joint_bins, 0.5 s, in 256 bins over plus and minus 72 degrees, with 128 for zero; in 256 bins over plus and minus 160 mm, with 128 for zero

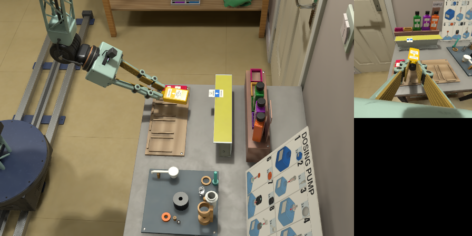R joints 3 57 131 1 -64 9, 859 -42 96, 83 -5 -56, -14 -98 -12, 24. Torso joints 166. Camera 1079 -990 1204, -10 60 -80, 99 8 -6

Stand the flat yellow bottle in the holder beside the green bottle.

123 114 113 134 168 202 29 128
